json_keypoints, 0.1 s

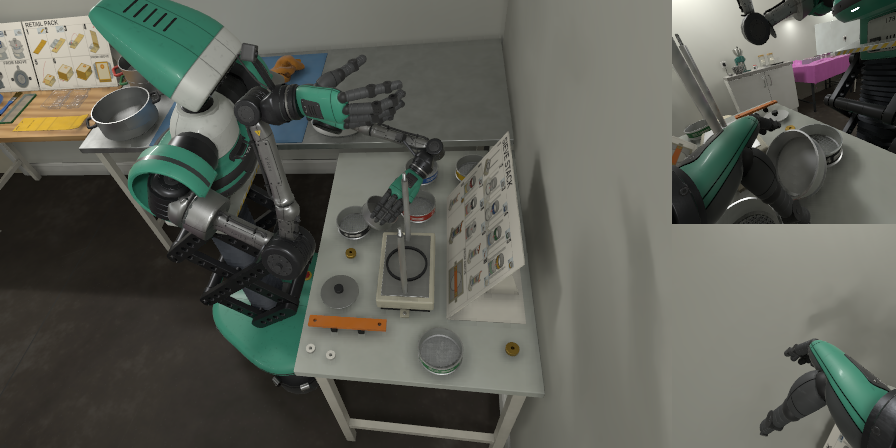R 523 -155 677, 78 63 7, 63 -78 4, 96, tips 15 -12 123, 21 106 124, 4 106 125, -13 107 122, -28 104 102. L 451 81 70, -54 -16 -83, 24 91 -33, 96, tips 15 24 116, 21 -115 120, 4 -118 118, -13 -119 114, -28 -112 97. Base. Camera 665 -812 1113, -25 60 -76, 97 21 -16
{"right": {"points": [430.3, -230.3, 668.5, 487.2, -109.9, 674.2, 559.7, -200.3, 679.1], "thumb": [15.0, -12.0, 123.1], "index": [21.1, 105.7, 124.2], "middle": [4.0, 106.3, 125.3], "ring": [-12.5, 106.7, 121.6], "little": [-28.1, 104.4, 102.2]}, "left": {"points": [515.8, 100.8, 169.8, 465.2, 134.2, 51.1, 437.8, 28.3, 89.6], "thumb": [14.7, 23.9, 116.5], "index": [20.5, -114.9, 120.1], "middle": [4.1, -118.1, 118.3], "ring": [-12.7, -118.8, 114.3], "little": [-27.6, -112.1, 96.6]}, "base": [0.0, 0.0, 0.000]}

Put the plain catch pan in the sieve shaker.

{"left": {"points": [508.8, 98.3, 159.4, 458.3, 131.6, 40.6, 430.8, 25.7, 79.3], "thumb": [14.8, 19.0, 119.4], "index": [20.6, -109.9, 122.1], "middle": [4.1, -113.6, 122.0], "ring": [-12.7, -113.8, 117.3], "little": [-28.4, -108.3, 99.6]}}
